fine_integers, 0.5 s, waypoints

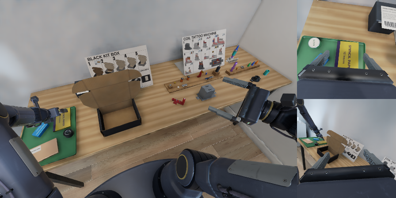R 230 -364 403, 84 53 -12, 53 -75 40, 110. L 631 350 79, 60 1 -80, 2 -100 0, 110. Base. Camera 42 -27 746, 58 -22 -78, -36 -93 0
22987,-36355,40322,-20074,-10772,-20176,11000,63145,35014,7912,-29745,-272,-9903,11000,0,0,0

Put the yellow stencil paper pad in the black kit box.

22982,-36354,40323,-20064,-10771,-20191,11000,65088,34537,2196,-29749,-274,-9897,11000,11,11,-4
